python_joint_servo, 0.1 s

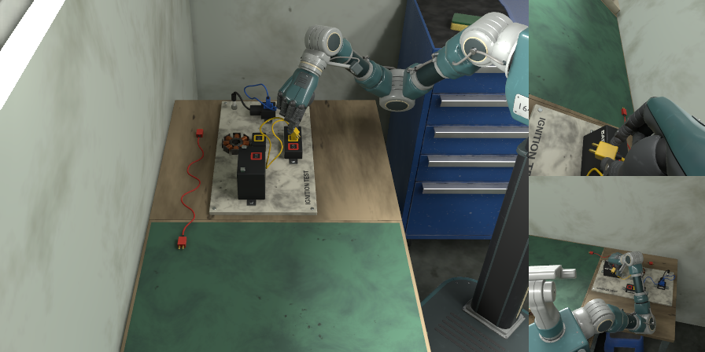R joints -7 40 46 117 66 -89 -35, 406 -450 181, 22 -12 -97, 91 39 16, 6, tips 16 31 125, 16 59 126, 7 45 62, -10 43 56, -22 42 51. Torso joints 739. Base. Camera 1327 432 1096, -52 -56 -65, -73 69 -1
arm.servo_j([-0.120, 0.705, 0.811, 2.038, 1.152, -1.558, -0.609])
arm.gripper.move(0.006)
arm.move_thumb(0.016, 0.031, 0.125)
arm.move_index(0.016, 0.059, 0.126)
arm.move_middle(0.007, 0.045, 0.062)
arm.move_ring(-0.010, 0.043, 0.056)
arm.move_little(-0.022, 0.042, 0.051)
torso.move(0.739)
base.move(0.000, 0.000, 0.000)

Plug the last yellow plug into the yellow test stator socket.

arm.servo_j([-0.167, 0.681, 0.890, 1.992, 1.148, -1.505, -0.844])
arm.gripper.move(0.000)
arm.move_thumb(0.017, 0.044, 0.121)
arm.move_index(0.018, 0.046, 0.121)
arm.move_ring(-0.010, 0.044, 0.055)
arm.move_little(-0.021, 0.041, 0.051)
